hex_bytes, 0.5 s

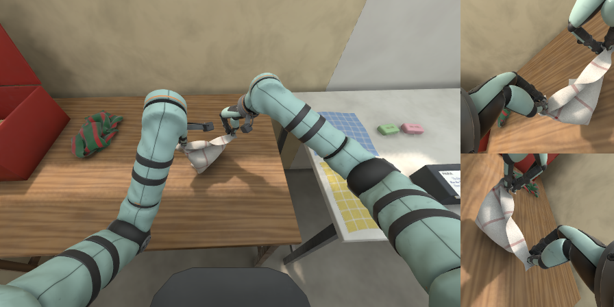R -1 430 420, 0 100 0, -79 -1 61, 0, tips 12 31 105, 18 40 105, 4 39 104. L -137 406 362, 0 100 0, 30 0 -95, 0, tips 14 -29 104, 18 -40 105, 4 -36 104. Base. Head 0 46. Camera 1374, 0 79 61, 100 0 0

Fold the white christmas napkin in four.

6307F45478117FEB50FFF80080080080080080080080080090C597582800800800FFF800800800800800800800800800800800800800800
